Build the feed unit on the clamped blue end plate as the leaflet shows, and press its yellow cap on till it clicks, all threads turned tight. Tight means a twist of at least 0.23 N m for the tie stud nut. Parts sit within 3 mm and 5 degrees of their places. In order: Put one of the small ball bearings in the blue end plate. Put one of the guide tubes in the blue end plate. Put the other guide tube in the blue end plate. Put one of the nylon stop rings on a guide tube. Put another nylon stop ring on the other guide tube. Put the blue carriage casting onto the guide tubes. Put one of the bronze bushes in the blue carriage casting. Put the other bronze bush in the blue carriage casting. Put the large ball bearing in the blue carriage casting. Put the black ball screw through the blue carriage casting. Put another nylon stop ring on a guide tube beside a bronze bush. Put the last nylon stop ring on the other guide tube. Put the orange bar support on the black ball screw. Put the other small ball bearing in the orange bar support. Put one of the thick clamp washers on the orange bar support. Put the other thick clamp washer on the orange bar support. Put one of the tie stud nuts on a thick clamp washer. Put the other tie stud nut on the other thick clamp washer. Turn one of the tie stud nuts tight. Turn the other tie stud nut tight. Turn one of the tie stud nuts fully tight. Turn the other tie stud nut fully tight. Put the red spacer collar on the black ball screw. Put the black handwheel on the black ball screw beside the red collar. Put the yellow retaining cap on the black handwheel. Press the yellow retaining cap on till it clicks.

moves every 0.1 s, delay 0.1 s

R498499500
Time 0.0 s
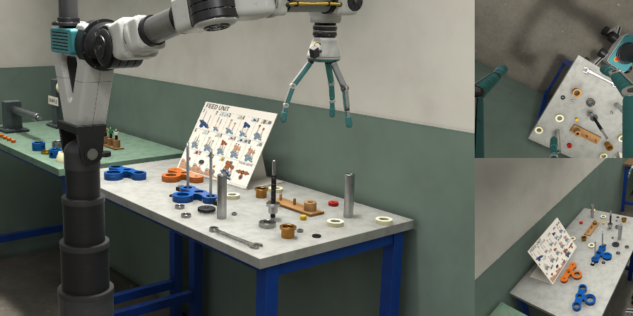C512 R556569699500600500441500581175t500404700i583548700m417548700e487499641

R498499501
R497501504502500500500
R495505510504499501500
R493511517507499501500e502513497
R490516524510498502500e501514496
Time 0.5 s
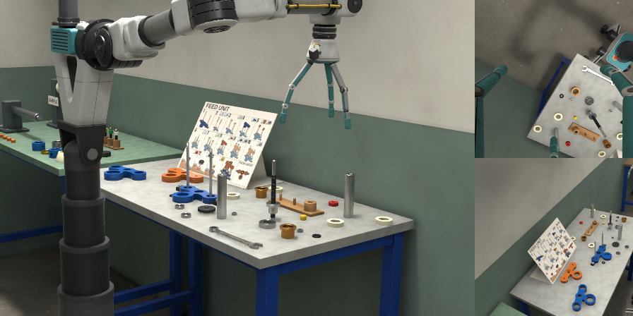C512 R555570701499600503440497580175t500404700i583548700m417548700e487500641

R487521533513498503500e501521494
R482523542517497504500e502526494
R479526551521498505500e502532493
R474525560524498506500e502536493
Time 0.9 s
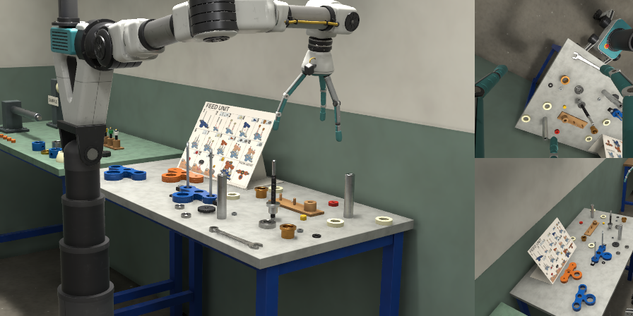C512 R550578713495598518439483577175t500404700i583548700m417548700e488505640

R469523569527499507500e503543494
R465518578530500509500e503547495
R461512586533502511500e504549499
R457504591535503514500e504552501
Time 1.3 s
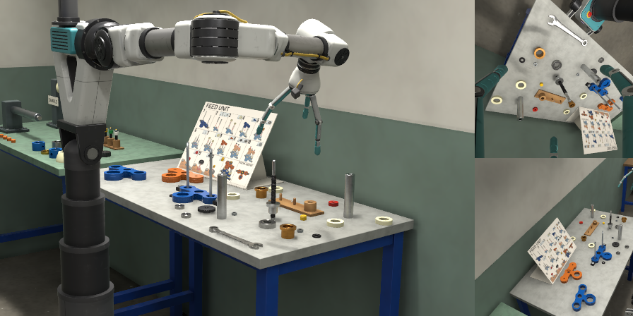C512 R540585738487587547441455567175t500404700i583548700m417548700e488517638

R454495595537505517500e505553505
R452484598538507520500e506556510
R451475597537509523500e506556514
R451467594536511527500e506558520
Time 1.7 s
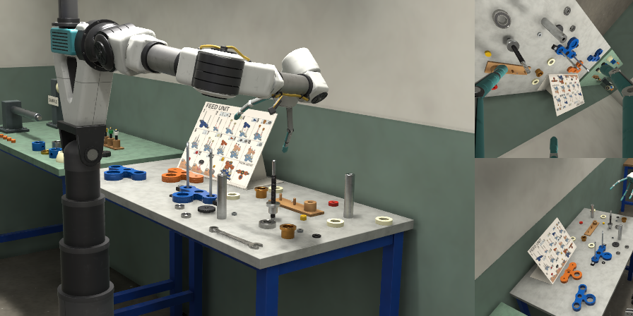C512 R524581771476557579457421544175t500404700i583548700m417548700e490535640

R451463590533512531500e506558524
R452460586529513536500e506560530
R453461581525512539500e506560537
R454464577519511542500e506559544
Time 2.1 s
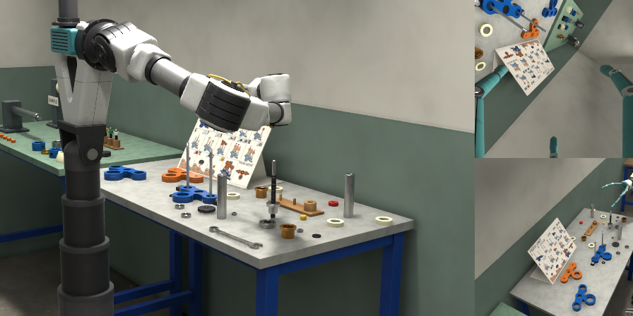C512 R507566802475515596494401514175t500404700i583548700m417548700e493554648

R455471574512509543500e508554551
R457480573504507541500e511547557
R460491570497504536500e514535560
R465501566490501529500e518522560
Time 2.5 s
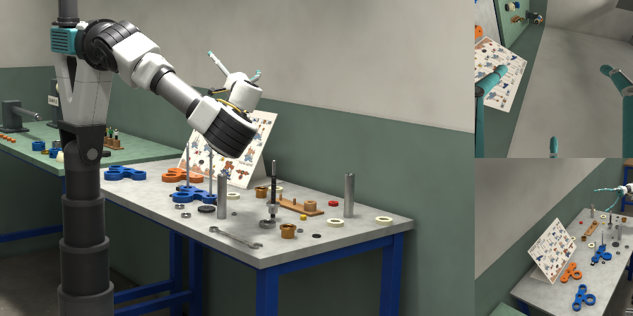C512 R494556827483492598542409499175t500404700i583548700m417548700e497572665

R469509560485499521500e521507558
R470516554481496513500e525494555
R470521548478494506500e527482553
R466523541476490501500e528473552
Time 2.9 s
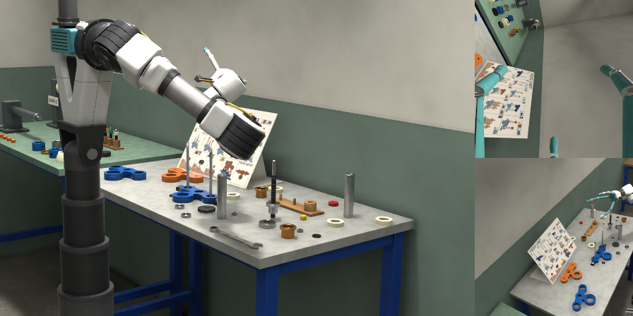C512 R484560847482503598562423514175t500404700i583548700m417548700e503578686

R460524534475487497500e528465551
R453523524475484493500e527458549
R450521515475483490500e526452546
R451517505477482487500e522448545
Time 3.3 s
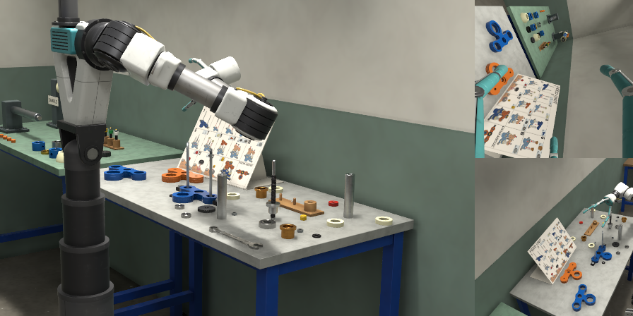C512 R470570858469530590555429543175t500404700i583548700m417548700e512569704

R454512497478481485500
R459509490480480483500
R465506485482481481500e512439535
R471505481483482480500e508438532
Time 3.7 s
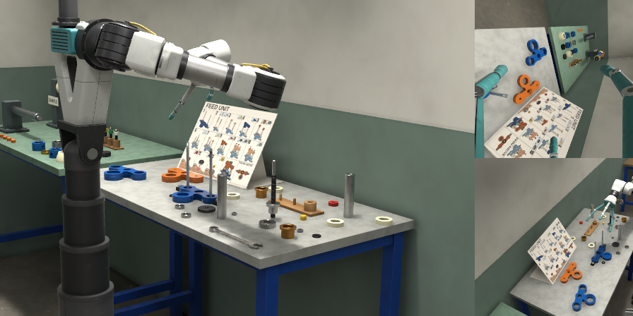C512 R455576856459556572531435569175t500404700i583548700m417548700e518553719

R477504478484483480500e505436528
R483504475484483480500e501440525
R488504473484484481500e499442522
R493503471484485481500e495445520
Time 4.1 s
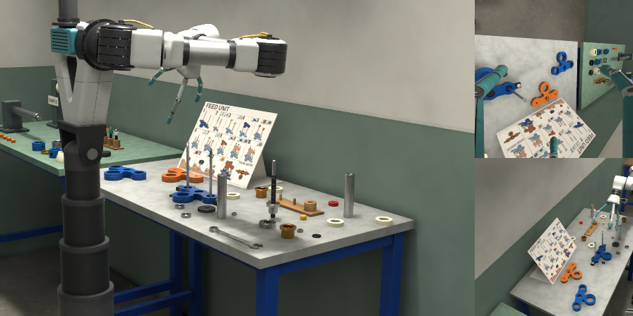C512 R448579848461575554505443582175t500404700i583548700m417548700e520532729

R497502470484487482500e493447517
R501501469484488482500e491449515
R503500469485489483500e489451513
R505499470486489485500e488454510
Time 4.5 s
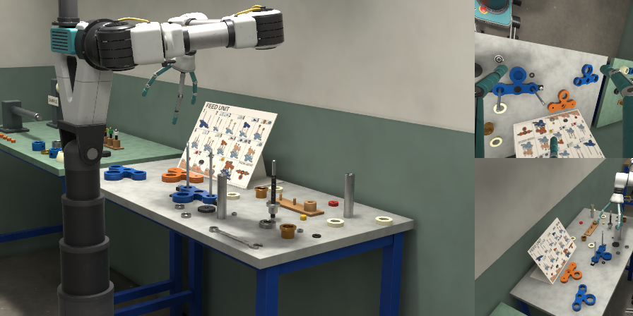C512 R448581835473591532478462590175t500404700i583548700m417548700e518514736

R507497471486491486500e488457507
R508496473487492487500e488462506
R508495475488493488500e488466505
R508495477490494490500e488470503
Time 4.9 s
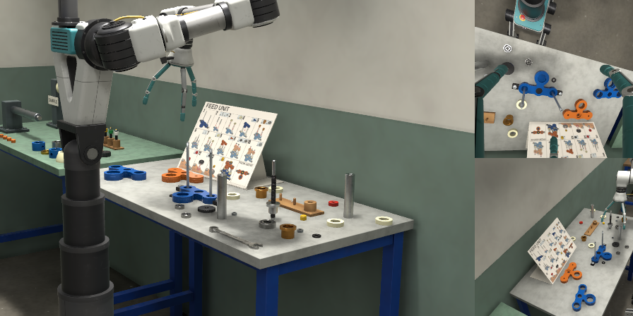C512 R452581824486598515464481591175t500404700i583548700m417548700e514500739

R508494480491495491500e489474502
R506495482492496492500e491478501
R505495486493497493500e492483502
R504496489494498495500e494487501
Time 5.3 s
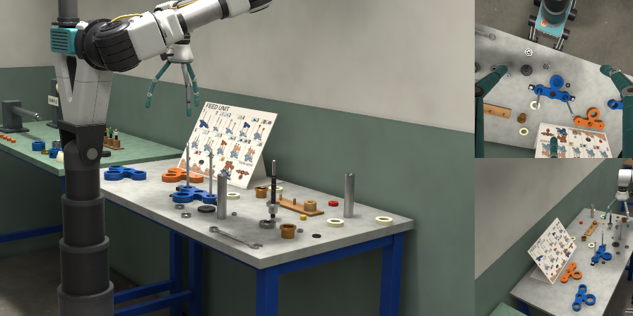C512 R455580818495600506458493590175t500404700i583548700m417548700e510490740

R503496492496499497500e496491499
R501497495498499498500
hold
hold
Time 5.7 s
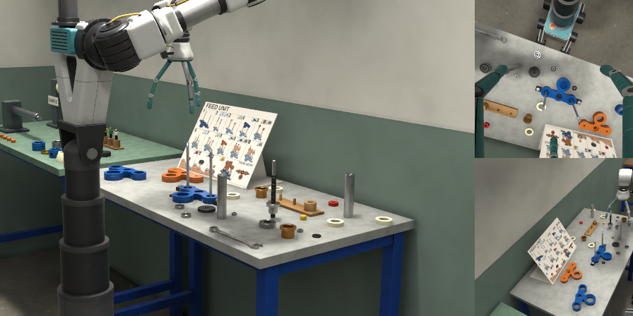C512 R457579814500600501456499590175t500404700i583548700m417548700e508486741

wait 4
R497499501
hold
hold
R497499500
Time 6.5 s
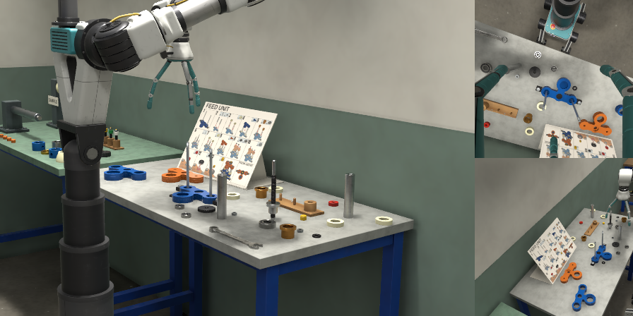C512 R457579814500600500455500589175t500404700i583548700m417548700e508486741

hold
hold
hold
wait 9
R499501500e503508499
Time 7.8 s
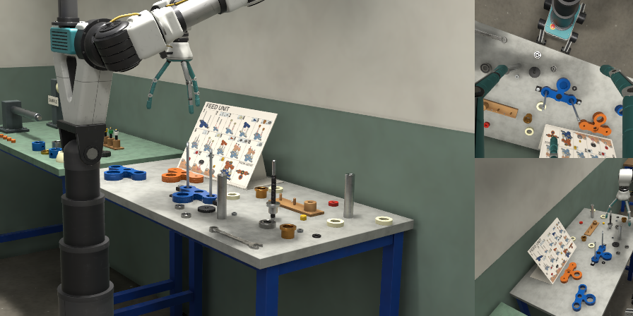C512 R456579814500600500455500589175t500404700i583548700m417548700e508486741

R499506500e507521500
R499513500e510535501
R498521501e511545502
R499528501e511551503
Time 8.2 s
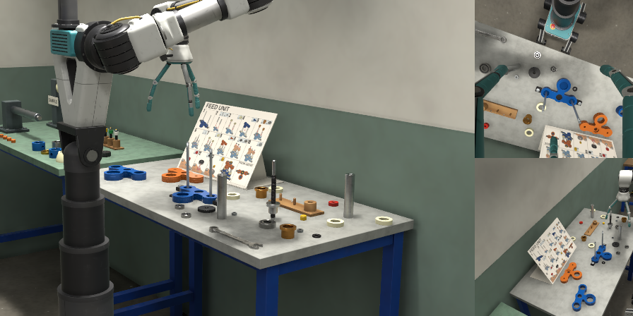C512 R457581814500600500455500589175t500404700i583548700m417548700e510491741

R498528500e509548502
R498527500e508545502
R498523500e506538501
R499523501e506537501
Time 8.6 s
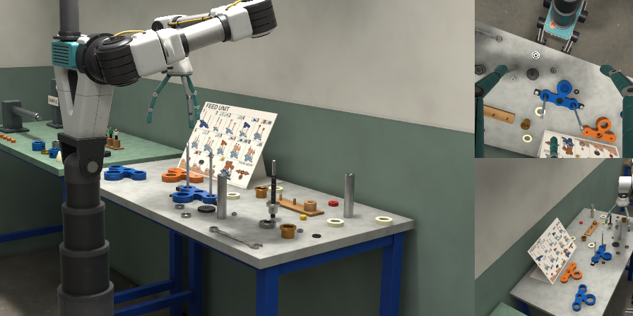C512 R456591814500600500455500589175t500404700i583548700m417548700e513507742

R499523501499500500500e505535501
R499525500e506538501
R499527500e506540502
R498528500e507542502
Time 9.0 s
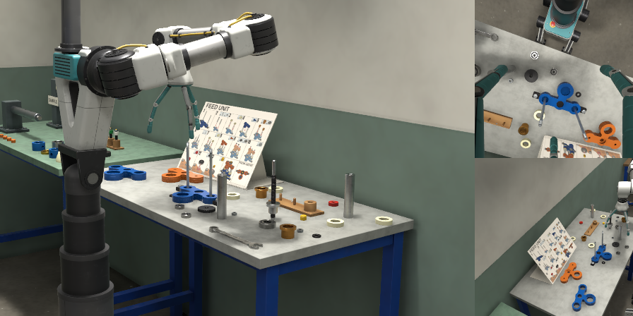C512 R457599814500600500455500589175t500404700i583548700m417548700e514519744

R498529500e507543502
R498528501e507543502
R498529501e509544504
R499528501e509543503
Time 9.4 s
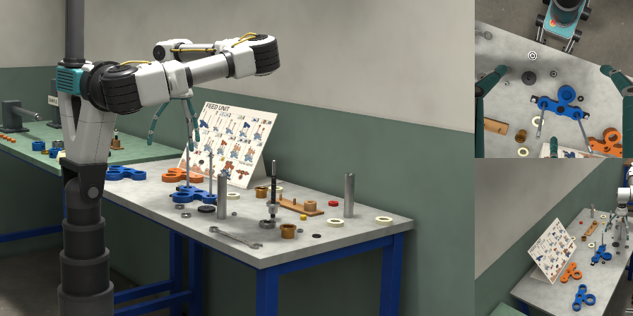C512 R456609814500600500455500589175t500404700i583548700m417548700e516533745

R499527500e509542503
R498524500e509542504
R498520500e508539505
R498513500e506531504
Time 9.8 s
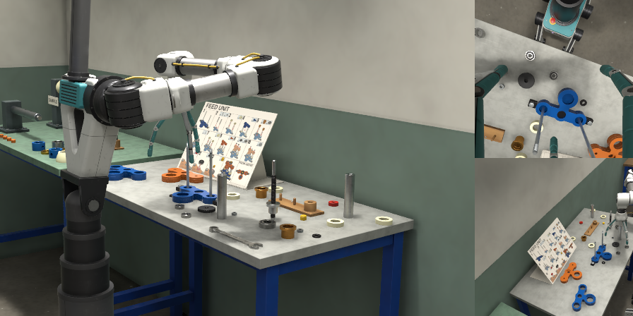C512 R457618814500600500455500589175t500404700i583548700m417548700e519547747

Re504520502
hold
hold
hold
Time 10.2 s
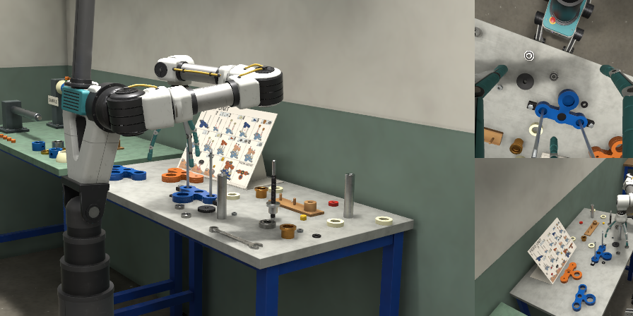C512 R456621814500600500455500589175t500404700i583548700m417548700e520554749

R498503500t500501500i499500500m501500500
R498505500t500507500i494497500m506497500
R498509500t500512500i490494500m510494500
R499512500t500511500i490494500m510494500
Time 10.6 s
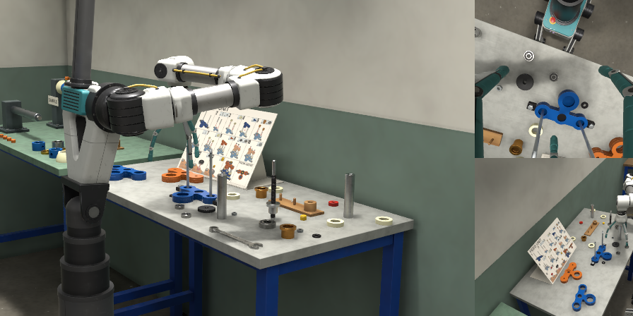C512 R456622814500600500455500589169t500409700i579546700m421546700e520555749

R499515500t500511500i491494500m509494500
R499518500501500500500t500511500i491494500m510494500
R499521501t500511500i491495500m509495500
R498523500t500511500i490495500m510495500
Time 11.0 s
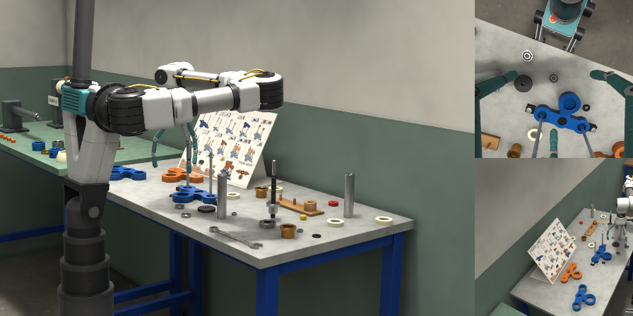C512 R457627814500600500455500589138t500425700i566538700m435537700e520558749

R498524500t500511500i490495500m510495500
R498525500t500511500i490494500m510494500
R499525500t500511500i490494500m510494500
R499525500t500511500i490494500m510494500
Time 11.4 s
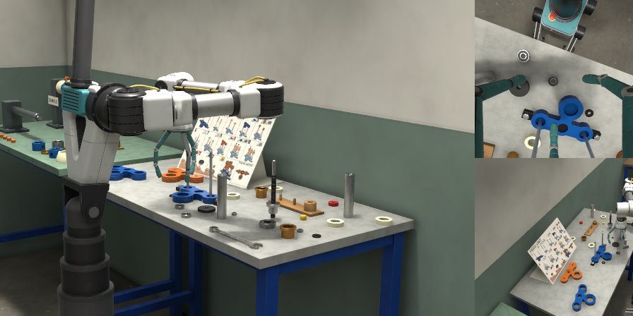C512 R456635814500600500455500589109t500440700i553531700m447531700e521563749

R499525501t500511500i490494500m510494500
R498525501t500512500i490494500m510494500
R499524501t500512492i490494494m510494493
R499524500t500512481i490494484m510494483
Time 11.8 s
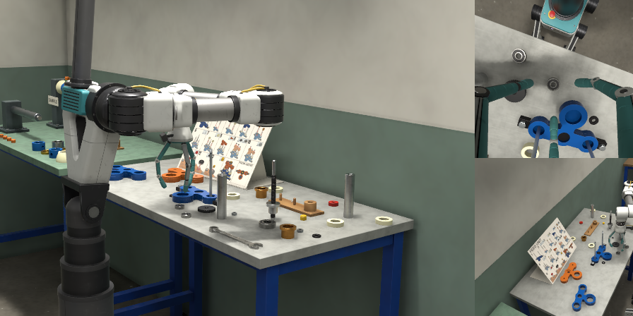C512 R456644814500600500455500589079t500455699i540523700m460523699e521569749

R499521500t500512470i490494473m510494473
R498520500t500509480i492495479m508495480
R498516500t500507498i492495496m508495496
R498515500t500500497i500500496m500500496
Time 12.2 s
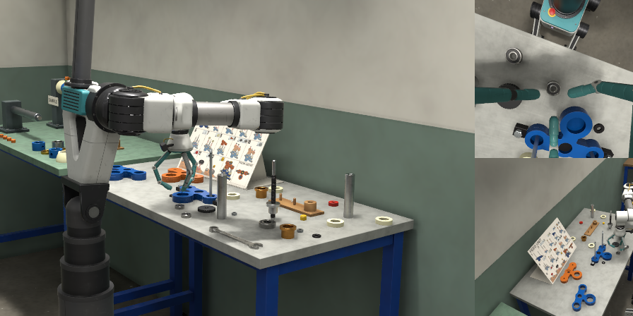C512 R456651814500600500455500589047t500470670i526515673m474515673e521574749

R499512500t500501498i498499498m502499498
R499510500t500511491i487493490m513493491
R499507500t500499498i502501496m498501496
R499504500t500497499i504502497m496502497
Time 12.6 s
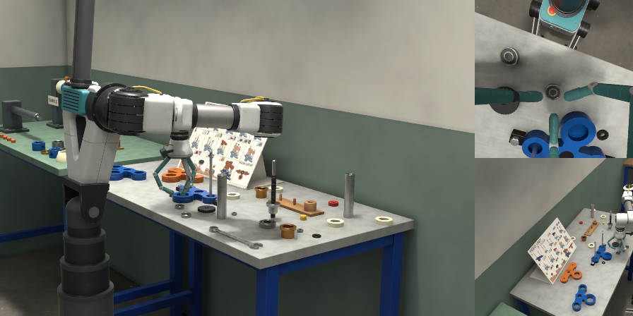C512 R456656814500600500455500589028t500478667i517510668m483510668e521577749

hold
hold
hold
R499509499
R499518498e500508497
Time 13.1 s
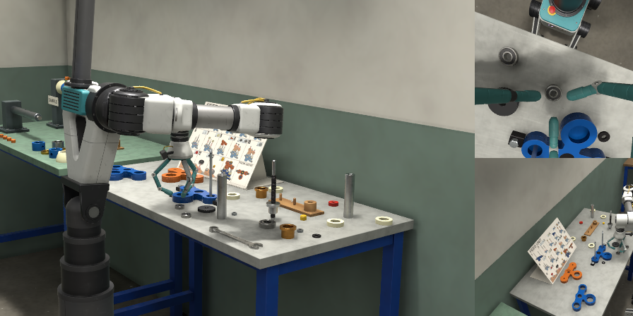C512 R456657814500600500455500589044t500472668i525514667m476514667e521578749

R499525498
R499524499
R499519499
R498513500
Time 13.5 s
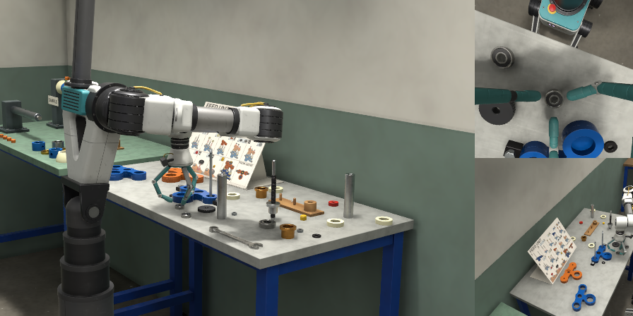C512 R457662813500600500455500589044t500472668i525514667m476514667e520581748

R498507500
hold
hold
hold
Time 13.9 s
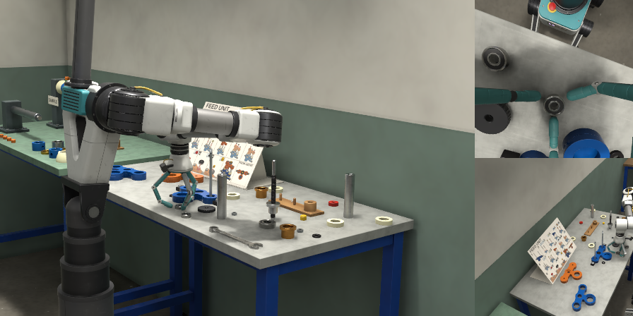C512 R456667813500600500455500589044t500472668i525514667m476514667e520584748

R499500500
R499501500
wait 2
Rt500502500i498499500m502499500
Rt500508500i493496500m507496500
Rt500501500i499500500m501500500
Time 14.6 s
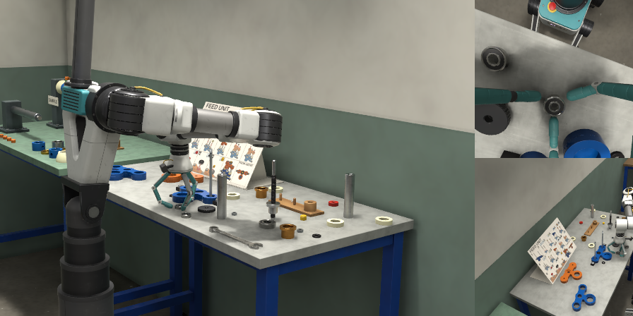C512 R456667813500600500455500589043t500472667i524514667m476514667e520584748

Rt500503499i496498499m504498499
Rt500505498i494497497m506497497
hold
hold
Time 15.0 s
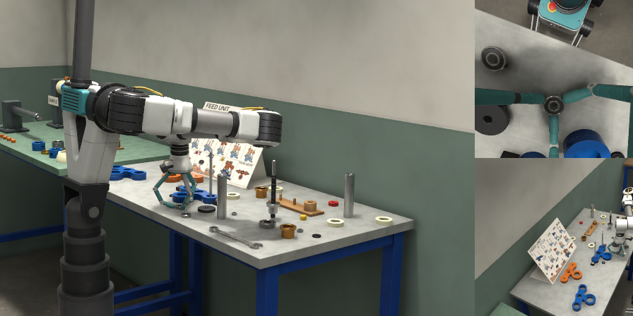C512 R456668813500600500455500589028t500480666i518510666m482510666e520584748

Rt500503499i496497499m504497499
hold
R499497501
R500493503500501500500
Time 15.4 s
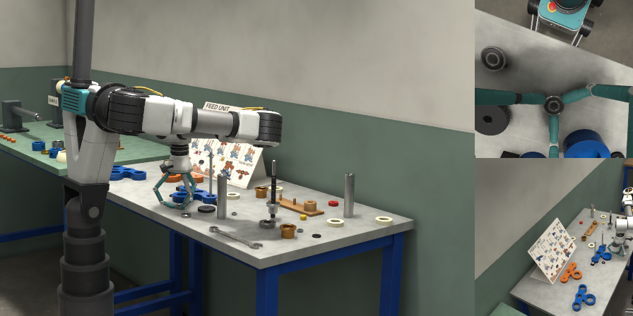C512 R456668813500600500455500589027t500480666i518510666m483510666e520584748

R503485509
R506477517500502500500i495498498
R512472531500504499500
R516472545500506499500
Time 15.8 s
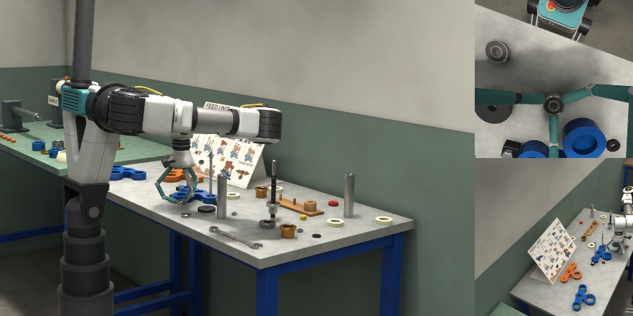C512 R458663817500600500457499590027t500480666i517510666m483510666e520582749

R521475555500508500500
R523480560500508500500
R522492557500508500500
R519503552500507499500
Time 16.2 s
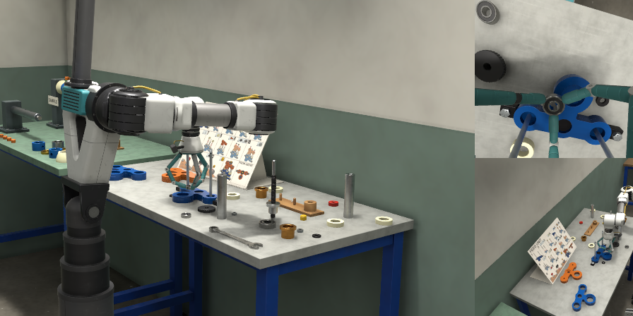C512 R465655834499600500465500594027t500480666i517510666m483510666e517577757

R514511539500505499500
R509513526501503499500
R505510513501502500500e496503506
Re499502502
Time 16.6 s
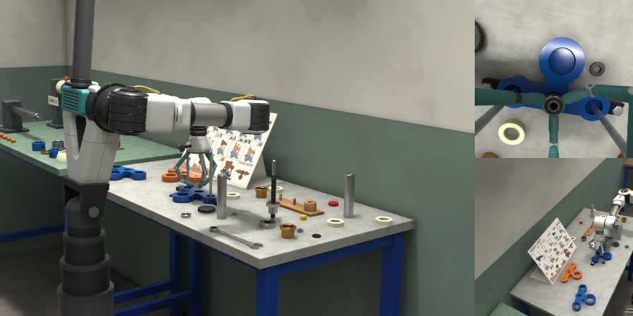C512 R470659847500600499470501595027t500480666i517510666m483510666e512578766

hold
hold
hold
R498503499
R498507498
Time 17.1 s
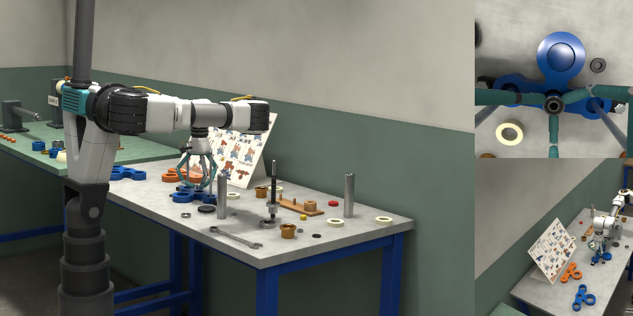C512 R471659848500600500471500596027t500480666i517510666m483510666e512578766

R498508498
hold
R498501499
hold
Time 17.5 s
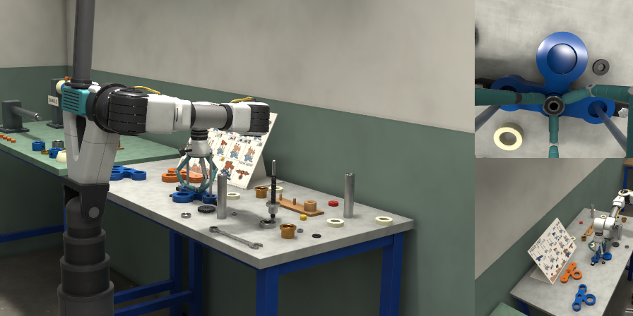C512 R470662847500600500471500596027t500480666i517510666m483510666e512580766

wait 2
R499500501t500502499i498499499m502499499
Rt500499500i499500500m501500500
Ri501500500m499500500
R499497500t500498500i501501500m499501500
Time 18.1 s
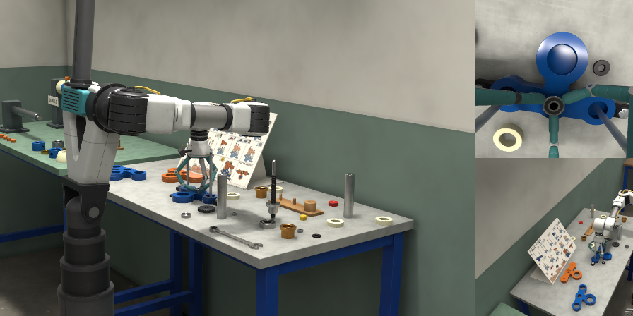C512 R470662847500600500471500596028t500479666i518510666m482510667e512580766

R499491500t500498500i502501500m498501500
R499483500t500497500i502502500m498502500
R499476500t500497500i504502500m496502500
R498472500t500497501m497502500
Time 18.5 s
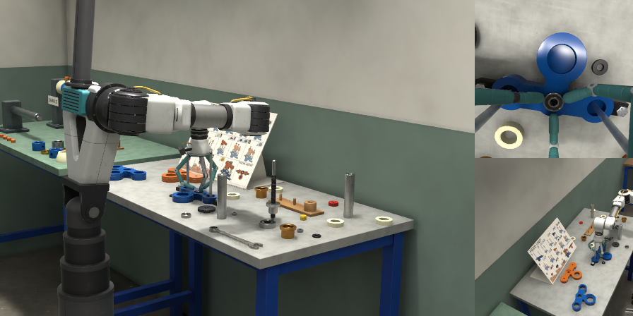C512 R470661847500600500471500596032t500477666i519511667m481511667e512579766

R499474500
R498480500i501501501
R499488500
hold
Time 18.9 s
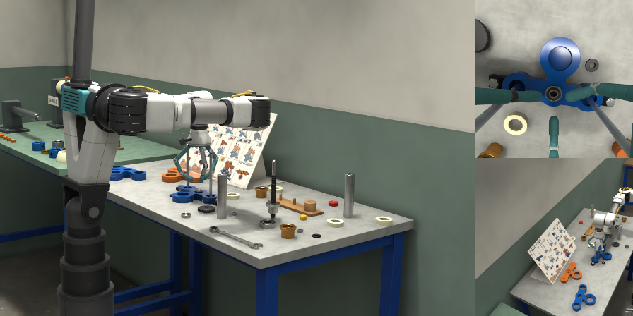C512 R470652847500600500471500596040t500474667i523513667m477513667e513575766

hold
hold
Rt500499501m499501501
Rt500491510i507504509m493504510
Rt500469525i525514525m475514525
